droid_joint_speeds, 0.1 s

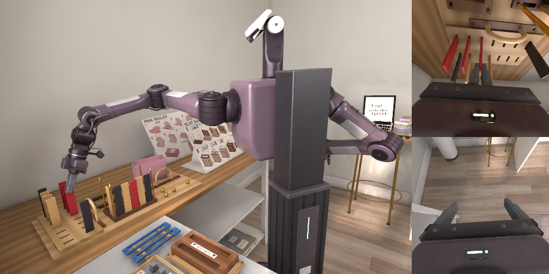R joints -49 31 12 126 25 -60 51, 322 -477 -5, 40 -55 -73, -81 -59 0, 110. L joints 98 26 98 82 55 12 -85, 226 760 133, -20 37 -91, -88 -47 1, 5. Torso joints 664. Base. Camera -721 499 542, 92 -28 -27, -31 -95 -6

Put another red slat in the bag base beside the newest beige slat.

[0.00, 0.00, 0.00, 0.00, 0.00, 0.00, 0.00, 0.00, 0.41, 0.02, -0.13, -0.09, -0.01, 0.55, 0.28, 1.00, 0.000, 0.000, 0.000, 0.00]
